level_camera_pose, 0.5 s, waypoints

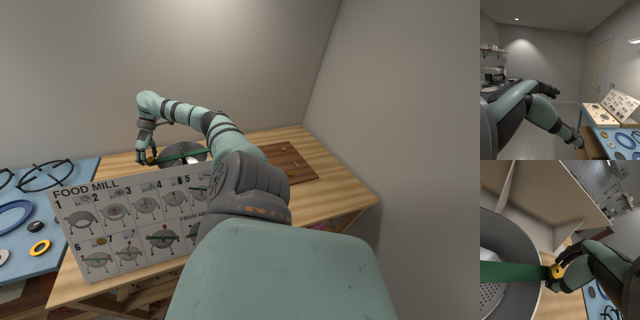R -328 463 480, -1 100 -1, -27 -1 -96, 33, tips 12 17 105, 18 62 105, 3 62 105. L -420 46 -263, -60 55 58, 78 27 56, 81, tips 13 10 103, 18 -89 104, 3 -89 105. Base. Head -80 43. Camera 630, 2 69 72, 100 -3 0
R418616370499600499473499404033t500500500i500500500m500500500 L395511184440555558578527556081t500500500i500500500m500500500 B500500500 E500500

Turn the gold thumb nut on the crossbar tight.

R418616370500600499477499403032 L395511184440554558578527556081
